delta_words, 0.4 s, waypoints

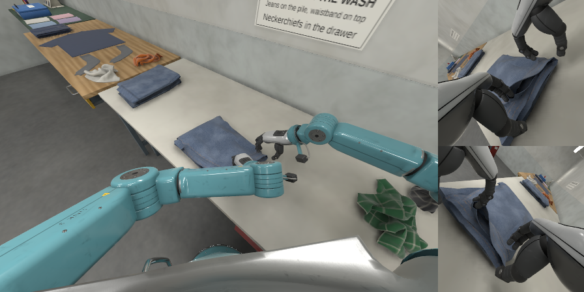R 190 495 351, -1 100 0, -77 -1 64, 49, tips 15 15 124, 21 79 125, 4 79 125. L 84 495 254, 0 100 1, 31 1 -95, 56, tips 15 -14 124, 21 -85 125, 4 -85 125. Base. Head -8 52. Camera 1388, 0 79 62, 100 0 0

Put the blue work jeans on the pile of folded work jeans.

R left 2 up 14 near 1 tipnear 1 ccw 2 open 11t500494500i500505500m500505500 L left 3 up 13 near 1 tipnear 1 open 7t500505500i501498500m500499500 B500500500
